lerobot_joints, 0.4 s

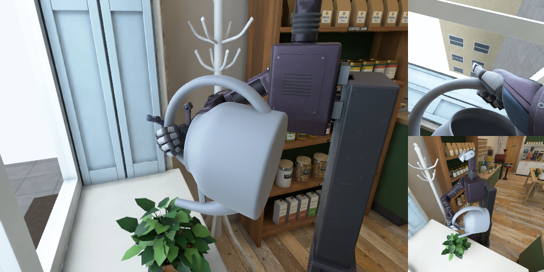R joints 60 -5 -97 97 64 18 109, 235 325 489, -69 54 48, 57 82 -10, 0, tips 55 80 67, 17 31 57, 5 33 54, -8 32 50, -18 32 50. Torso joints 914. Camera -22 705 657, 43 -82 -37, -89 -45 -2
{"j1.pos": 60.3, "j2.pos": -5.1, "j3.pos": -96.5, "j4.pos": 97.2, "j5.pos": 63.6, "j6.pos": 18.4, "j7.pos": 109.1, "grip.pos": 0, "thumb_x.pos": 55.1, "thumb_y.pos": 79.7, "thumb_z.pos": 66.6, "index_x.pos": 17.1, "index_y.pos": 31.2, "index_z.pos": 57.3, "middle_x.pos": 4.8, "middle_y.pos": 33.3, "middle_z.pos": 53.9, "ring_x.pos": -8.4, "ring_y.pos": 31.8, "ring_z.pos": 49.8, "little_x.pos": -17.6, "little_y.pos": 32.2, "little_z.pos": 50.1, "t1.pos": 913.6}

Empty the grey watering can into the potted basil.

{"j1.pos": 66.2, "j2.pos": -4.3, "j3.pos": -96.4, "j4.pos": 92.5, "j5.pos": 66.0, "j6.pos": 15.3, "j7.pos": 124.8, "grip.pos": 0, "thumb_x.pos": 54.2, "thumb_y.pos": 80.5, "thumb_z.pos": 67.2, "index_x.pos": 17.9, "index_y.pos": 32.6, "index_z.pos": 53.1, "middle_x.pos": 5.4, "middle_y.pos": 35.9, "middle_z.pos": 51.2, "ring_x.pos": -9.1, "ring_y.pos": 33.7, "ring_z.pos": 47.6, "little_x.pos": -17.4, "little_y.pos": 33.2, "little_z.pos": 48.3, "t1.pos": 913.2}
